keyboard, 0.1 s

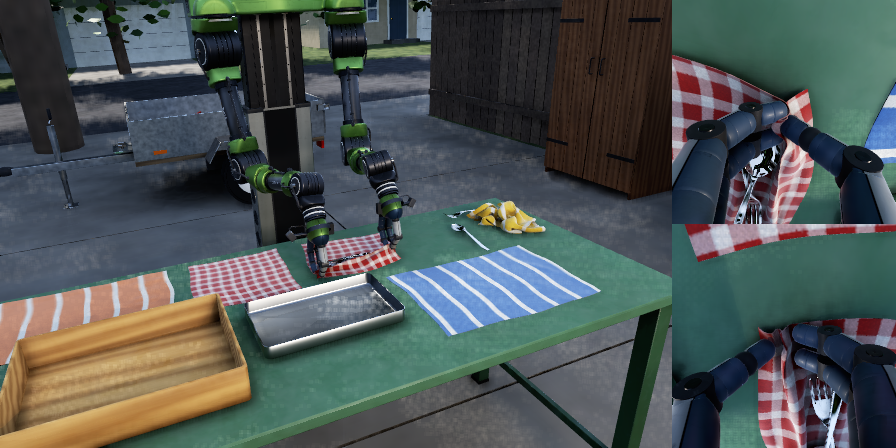R -77 657 1247, 0 100 1, -34 0 94, 14, tips 0 -16 144, 12 15 146, -12 16 146. L 131 631 1336, 2 100 -5, 38 -5 -92, 0, tips 0 5 142, 12 -6 145, -12 -7 145. Base. Camera 673, -2 39 92, 100 5 0

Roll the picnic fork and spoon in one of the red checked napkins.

R> z15 thumb 0 -1 0 index 0 1 0
